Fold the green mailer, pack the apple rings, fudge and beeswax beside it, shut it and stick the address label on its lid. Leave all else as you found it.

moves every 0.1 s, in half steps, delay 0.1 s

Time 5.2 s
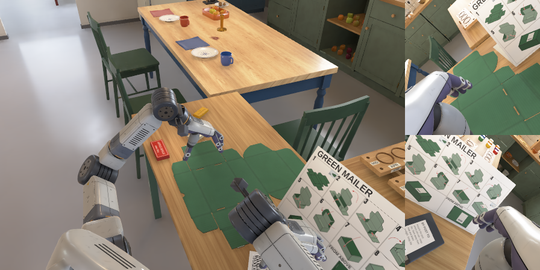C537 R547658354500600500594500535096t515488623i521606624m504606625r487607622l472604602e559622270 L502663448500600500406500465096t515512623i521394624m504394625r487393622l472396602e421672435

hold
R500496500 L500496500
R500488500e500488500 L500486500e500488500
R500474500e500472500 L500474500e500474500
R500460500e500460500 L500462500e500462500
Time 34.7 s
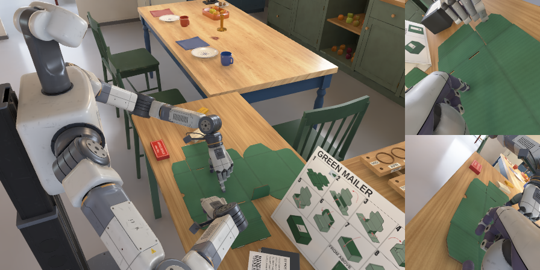C537 R505723427493598520467479592027t516518606i516577607m506543574r490540566l479539560e484651330 L516724479501600502463499593069t515510623i515395624m506456574r490460566l479461560e439677543

R498526516
R492514527t500499500 Li500496498
R490496533e515500513
R487472530e511490506 Li501495498
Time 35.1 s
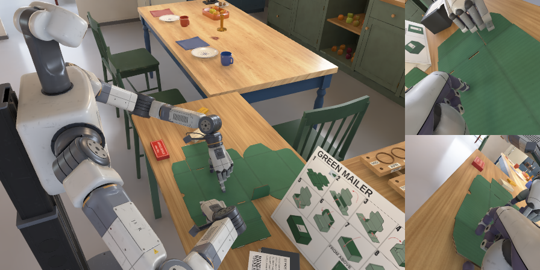C537 R504726431493598520467479592028t516517606i516577607m506543574r490540566l479539560e485654333 L515724479501600502463498593069t515509623i515394624m506456574r490460566l479461560e439677543

R487458530e510486502
R486456537
R484464548 Li500495497
R482476558
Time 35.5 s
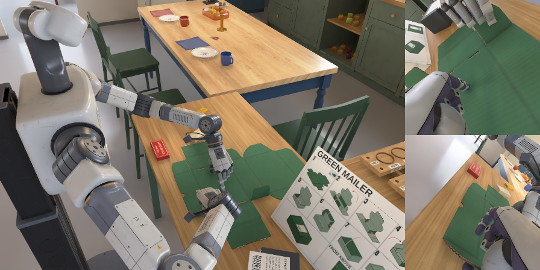C537 R500717439493598520467479592028t516517607i516577607m506543574r490540566l479539560e488652335 L516724480501600502463498593069t515509623i515394623m506456574r490460566l479461560e439676543

R480490559
R482502558 Li500494497
R483514556
R485526550
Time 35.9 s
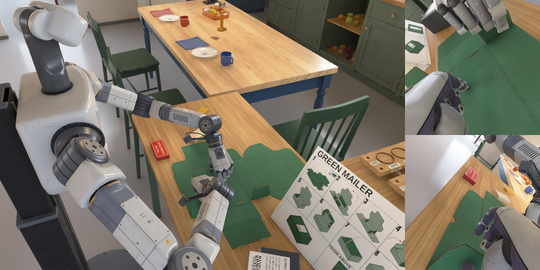C537 R496717451493598520467479592028t516517607i516577607m506543574r490540566l479539560e493657343 L515724480500600502463498593069t515509623i515394623m506456574r490460566l479461560e439676543

R489532540
R493538529
R495532519
R500518509 Li501494497
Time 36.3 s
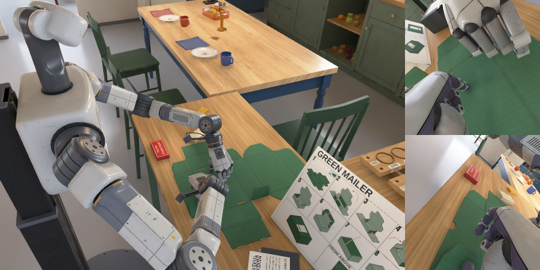C537 R493723457493598520467479592028t516517607i516577607m506543574r490540566l479539560e494662349 L515724480500600502463498593069t515509623i515393623m506456574r490460566l479461560e439676543

R505496498 Li501493497
R511472484e504476483
R514446472
R516422462t501500500 Li500494497
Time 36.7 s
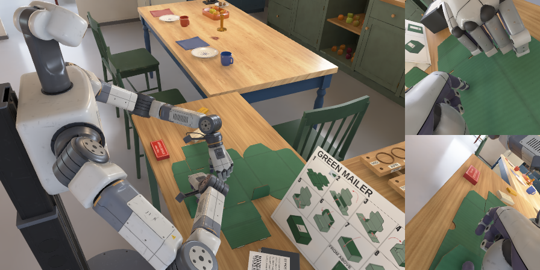C537 R495718455493598520467479592028t516517606i516577607m506543574r490540566l479539560e494659346 L515724480500600502463498593069t516509623i515393623m506456574r490460566l479461560e439676543

R519420463
R520438476t500499500
R518464490t499500500
R512486497 Lt501499500
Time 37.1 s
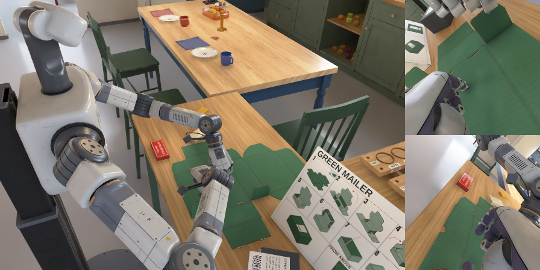C537 R498704449493598520467479592028t516517607i516577607m506543574r490540566l479539560e493652340 L515724480500600502463498593069t515509623i515393623m506456574r490460566l479461560e439676543

hold
hold
hold
hold
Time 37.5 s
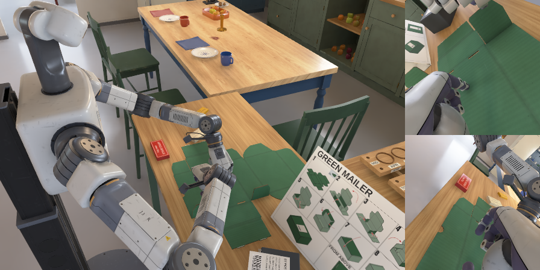C537 R498704449493598520467479592028t516517607i516577607m506543574r490540566l479539560e493651340 L515724480500600502463498593069t516509623i515393623m506456574r490460566l479461560e439676543

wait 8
R505500502t500499500i500501500 L500516500t500497502i500496498
R512496503t500494509i499510514 L500490500t500488502i500511502
R521490504t500486516i499523518 L501460502t500483494i500512502
R526486504t498474515i500525512 L503426512t500486494i500512502e512466523
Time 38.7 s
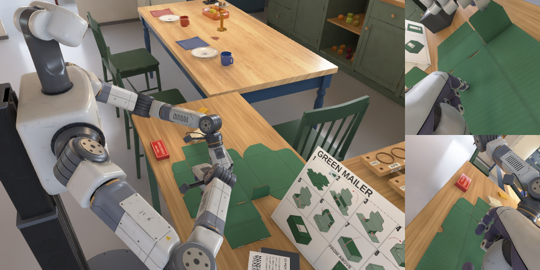C537 R499703450493598520467479592035t516513612i515584617m506543574r490540566l479539560e494651341 L515723480499600503463497593059t516502624i515400625m506456574r490460566l479461560e440675544

R521484504t498478507 L502406525t500490487i500507499e512456532
R519484505t501486501i500506499 L503414553t500495490i500509492
R523486507497500499500t501495499 L508432573t500495491i500510488
R532492528489502496500i500501500 L513448590498500501500t500495494i501511483
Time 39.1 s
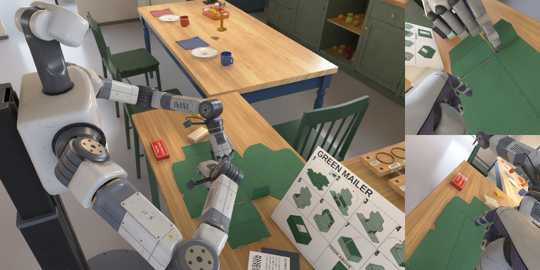C537 R504700450493598520467479592071t515489623i515606624m506543574r490540566l479539560e496651342 L516706487500600504463496593037t516487611i515414622m506456574r490460566l479461560e441667551

R541498550480504494500 L516456596t500493497i500507498
R548514571472504490500e560496598 L518470601493500499500t501484495i501514502m500500497r500499498l500499498
R553530577469504489500 L523482603487502495500t500499499i500501497m500500501r500499500l500499500
R543560569476504491500 L530502605480502494500t500495499i501506494m500500499r500499499l500500499
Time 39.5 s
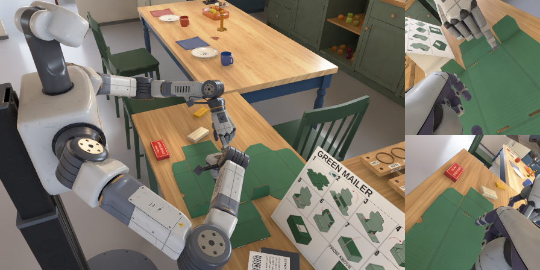C537 R513701460498600505468495595072t515488623i515606624m506543574r490540566l479539560e506651360 L520698507500600500463500593019t516476606i516427616m506456573r490460565l479461559e438662557

R529584551 L534520599476504491500t500508502i500492495m500500502r500500501l500500501
R517590530497500497500 L534546579476504491500t500502500i500500497m500500501
R510580518499500498500 L529564557481502491500t500506500i500496498m500500501
R504558509 L517570525489502496500t500503500
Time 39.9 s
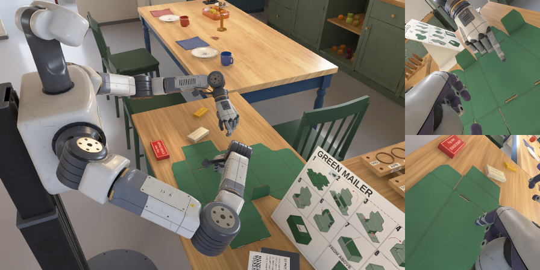C537 R519717470501600496469504595072t515488623i515606624m506543574r490540566l479539560e507658372 L527703524506598483466518592025t516480606i516425608m506456574r490460566l478461559e439664554

R502542504 L509564505
R500532500 L502540495
R499528498 L500516496
R498524496
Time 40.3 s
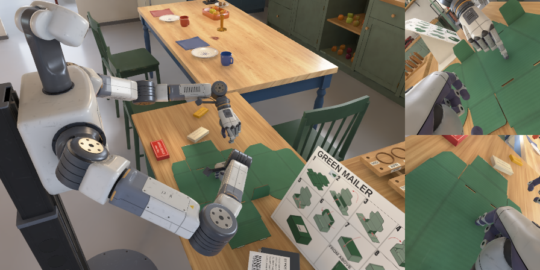C537 R519724471501600498470503595072t515488623i515606624m506543574r490540566l479539560e506661373 L528714526507598480467521592028t516483607i516423608m506456574r490460566l478461560e441667551

hold
hold
hold
Ri501499500
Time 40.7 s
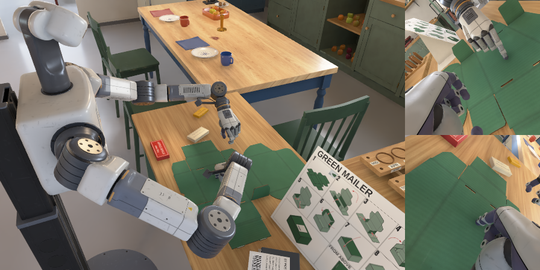C537 R519725471501600499470501595073t515487623i515606623m506543574r490540566l479539560e506661373 L528714525507598481467520592028t516483607i516423608m506456574r490460566l478461560e440667551

L503502503
L506504504
Rt500501500i501498501
Rt500502500
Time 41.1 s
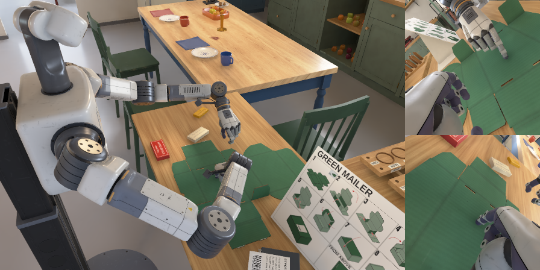C537 R519725471501600500470501595073t515487623i515607623m506543574r490540566l479539560e506661373 L528714526507598481467520592028t516483607i516423608m506456574r490460566l478461560e441667551

R499522498
Ri501497501
hold
Rt500501500
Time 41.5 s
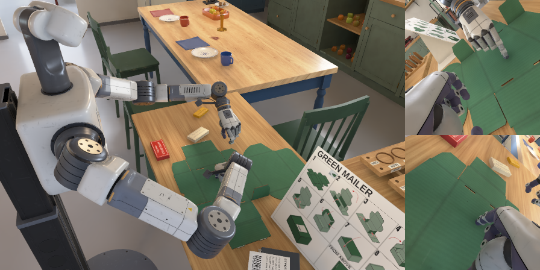C537 R519725471501600500470500595072t515487622i515606623m506543574r490540566l479539560e506661373 L528714526507598481467520592028t516483607i516423608m506456574r490460566l478461560e441667551

Rt500499499
Rt500497499 L504520498
Ri501497501 L507546491
Ri501495501 L508560488
Ri501494502 L507560491
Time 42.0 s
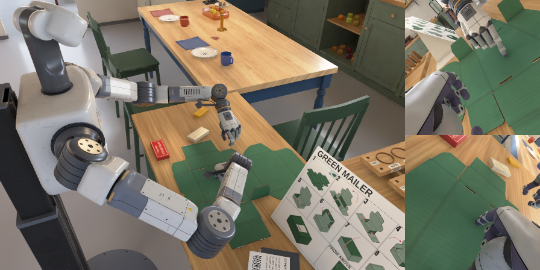C537 R519725471501600500470500595074t515485621i515606623m506543574r490540566l479539560e506662373 L529719524507598481467521592028t516483607i516423608m506456574r490460566l478461560e442669548

Ri501493502 L504546498
Ri501491503 L503530501
Rt499500499i501490503 L504514498
Ri501488503 L505508491
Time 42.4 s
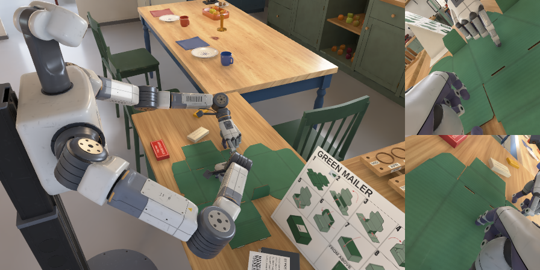C537 R519725471501600501470500595075t515484621i515605623m506543574r490540566l479539560e506662373 L529727523507598481467521592028t516483607i516423608m506456574r490460566l478461560e444670545

Ri501487504 L507506491
Rt500502502i501487503 L507504491
Rt501503503 L506500493
Rt501502502 L504492494
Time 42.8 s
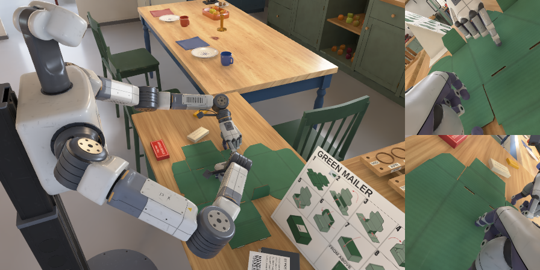C537 R519724472501600501470499595073t514485621i515603624m506543574r490540566l479539560e506662373 L530727522507598481467520592030t517484607i516423608m506456574r490460566l478461560e444670544

Rt501503502 L506476493e493492514
L506458489t499498499
Rt501504501 L510446478
Rt501505501 L513446470
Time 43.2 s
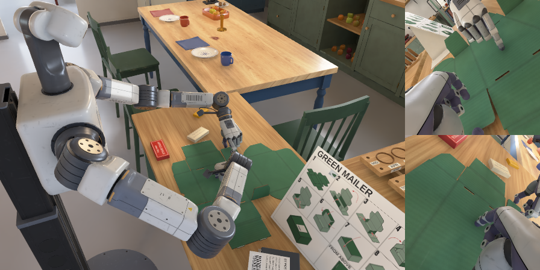C537 R519724472501600501470499595073t515485622i515603624m506543574r490540566l479539560e506662373 L530721521507598481467520592030t516485607i516423608m506456574r490460566l478461560e443668547

Ri502488503 L509470485
Rt501504501 L497506514t499497499
L490536533
L491550534t500501500
